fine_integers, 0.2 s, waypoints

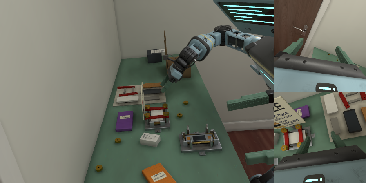R 550 -346 934, 65 0 -76, -1 -100 -1, 70. L 430 491 1230, 98 -5 -18, 0 -96 27, 110. Base. Camera 571 881 1506, 8 -90 -43, -99 -4 -11
54977,-34627,93386,-29442,116,-10807,6953,42989,49078,123007,22491,2493,18622,11000,0,0,0

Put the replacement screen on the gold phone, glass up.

58963,-45908,92055,-29424,68,-10717,6953,43024,49082,122962,22501,2501,18610,11000,-10,26,1
